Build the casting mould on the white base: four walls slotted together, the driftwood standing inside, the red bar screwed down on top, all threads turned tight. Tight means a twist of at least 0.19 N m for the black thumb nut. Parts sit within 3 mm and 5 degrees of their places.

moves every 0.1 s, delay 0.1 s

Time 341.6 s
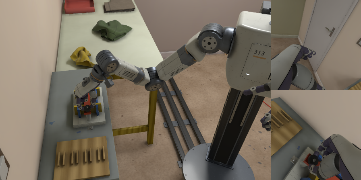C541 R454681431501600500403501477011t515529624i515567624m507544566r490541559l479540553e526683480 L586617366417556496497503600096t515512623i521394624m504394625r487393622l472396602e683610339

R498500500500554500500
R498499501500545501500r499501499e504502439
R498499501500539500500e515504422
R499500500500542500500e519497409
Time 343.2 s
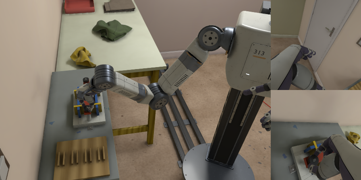C541 R454681430500600499420501561011t517530624i515567624m507545563r490543556l478541551e528685452 L586617366417556496497503600096t515512623i521394624m504394625r487393622l472396602e683610339

hold
hold
Rt498516495i503486496
Rt499507498i501494499
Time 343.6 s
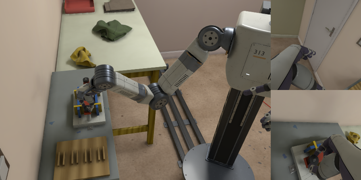C541 R454681430500600499421501561011t517530624i515567624m507545563r490543556l478541551e528685452 L586617366417556496497503600096t515512623i521394624m504394625r487393622l472396602e683610339

R499499501t500499500i499501500e502500495
Rt500497500i499503500e502501494
Rt500497500i500504500
hold
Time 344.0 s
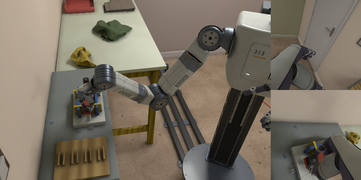C541 R454681430500600499420501560015t517527624i515568624m507545563r490543556l478541551e528685450 L586617366417556496497503600096t515512623i521394624m504394625r487393622l472396602e683610339

Ri500499500
Rt500497500i500499500m500499503r500499502l500499502
Rt499497500i500500501m500499506r500499504l501497503e503500494
Rt499497500i500502500l500498505
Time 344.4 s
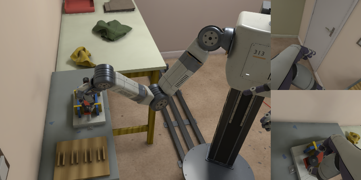C541 R454681431500600499420501561018t517524624i515570625m507544564r490542557l478541552e528685450 L586617366417556496497503600096t515512623i521394624m504394625r487393622l472396602e683610339

Ri500502500m500500506r500499506
Rt499499500i500501500m500500506l500500502
Rr500499505l501500502
Rr500500502
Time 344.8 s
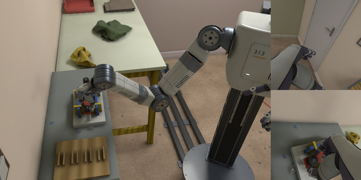C541 R454681431501600499420501561021t516522624i515572625m507544572r490541564l478539557e529685449 L586617366417556496497502600096t515512623i521394624m504394625r487393622l472396602e683610339

R500500500500492500500t500502500r500500502l501500503e505503497
R499500500500473500500t500507499i501494499m500500499r500500499l500500501e511509503
R500501500500455501500t500502500i501498500m499500501r500500501l500500501
R500501501500446501500t500498500i500501500
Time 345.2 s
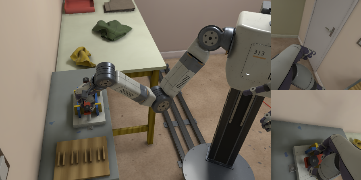C541 R454681430501600499410501543016t515525624i515569625m507544573r490541565l479539559e531686448 L586617366417556496497502600096t515512623i521394624m504394625r487393622l472396602e683610339

R500500501500452501500
R500499501499470501500
hold
hold
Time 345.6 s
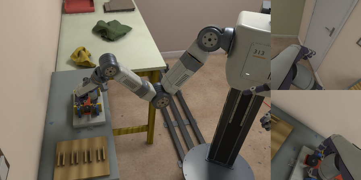C541 R454681431500600499400500491020t515522624i515572625m506544574r490541566l479539559e532689458 L586617366417556496497503600096t515512623i521394624m504394625r487393622l472396602e683610339

hold
R500501500501500500500t500502500i500498500
Rt500504500i500497500
R499501500501500500500i500497500
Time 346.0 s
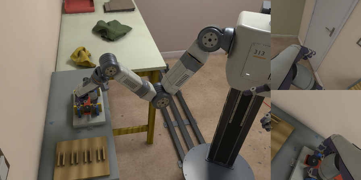C541 R454681431500600499400500490019t515523624i515571625m506544574r490541566l479539559e533689458 L586617366417556496497502600096t515512623i521394624m504394625r487393622l472396602e683610339

R500500500t500503500i500497500
Rt500500501i500497500
R500500500500501500500t500498500i500497500
R500500500500508500500i500497500
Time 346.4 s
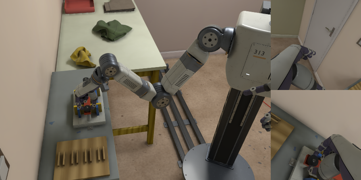C541 R454681431500600500400500490016t515525624i516568625m506544574r490541566l479539559e533689458 L586617366417556496497502600096t515512623i521394624m504394625r487393622l472396602e683610339

R500500500500514500500i500496500
R500500500500519500500
R500500500500520500500t500507499i500494498m500500499r500500499
R500500500500520500500t501515497i501487496m500500497r500500497l501501498
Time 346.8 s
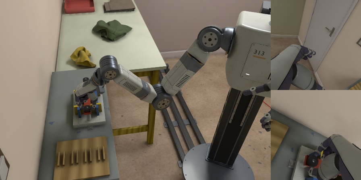C541 R454681431500600500400500509016t515523624i516566625m506544574r490541566l479539559e533689456 L586617366417556496497502600096t515512623i521394624m504394625r487393622l472396602e683610339

R501500500501520500500t501515497
R500500500501520500500t503515497i502486496m500500497r500500497l501500497
R500500501500518500500t503516496i502484495m500500497r500500497l500500498
R500499501500512500500t504518495i502482494m500500497l500500498
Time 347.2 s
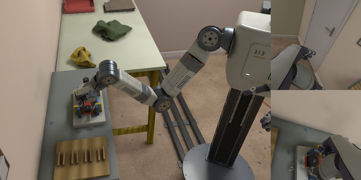C541 R454682430500600500406500534013t513526624i516565625m506544571r490541563l479540556e533688450 L586617366417556496497502600096t515512623i521394624m504394625r487393622l472396602e683610339

Rt505520494i502481493m500500497r500500497l500500498
Rm500500497l500501498
Rm500500497r500501497l500501498
hold
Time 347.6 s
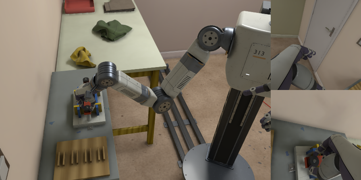C541 R454682430500600500409500541013t513526624i516565625m506544567r490540560l479540554e532687448 L586617366417556496497502600096t515512623i521394624m504394625r487393622l472396602e683610339

R501500501500504500500i502482494m500500497r500501497l500501498
R501500501500510500500
R501500501500515500500e501496483
R500500501500517500500m500501499r499501499l500501499e504495474
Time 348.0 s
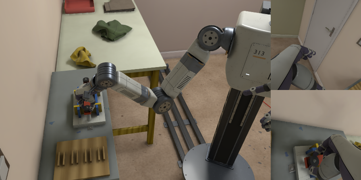C541 R454682430500600500412500548013t514526624i516565625m506544564r490542557l478541552e532687447 L586617366417556496497502600096t515512623i521394624m504394625r487393622l472396602e683610339

R501499501500514500500
Re503497486
Rt506518495r500501500
R501499502500501500500
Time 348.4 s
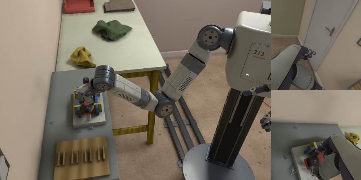C541 R454682430500600500420500560013t513527624i516565625m506545563r490542556l478542551e533685440 L586617365418556496497502600096t515512623i521394624m504394625r487393622l472396602e683610339

hold
hold
R501500501500506500500e502497490
R501500502500513500500e504493479
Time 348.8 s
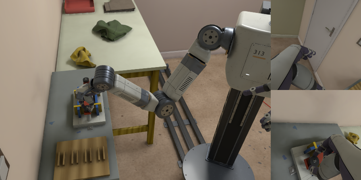C541 R454682430499600500421499561013t514527624i516565625m506545563r490543556l478542551e534685439 L586617366417556496497502600096t515512623i521394624m504394625r487393622l472396602e683610339

R501500501500517500500t507519495e504489472
R501499501500516500500e504489473
R500500500500511500500
hold
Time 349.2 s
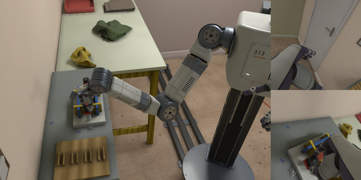C541 R454681431500600500434500575013t513527624i516564625m506545563r490543556l478542551e535682431 L586617366417556496497502600096t515512623i521394624m504394625r487393622l472396602e683610339

hold
hold
R500500500500513500500t509519494e501488480
R500500500500527500500e502475463
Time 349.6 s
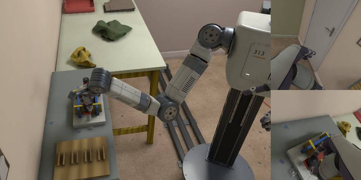C541 R454682431499600500437500577013t513527624i516564625m506545563r490543556l478542551e536681429 L586617366417556496497503600096t515512623i521394624m504394625r487393622l472396602e683610339

R500500499500535499500e500465456
R500500499501536499500e493465468
R501499500501536500500e490463473
R501499500500534500500e489462477
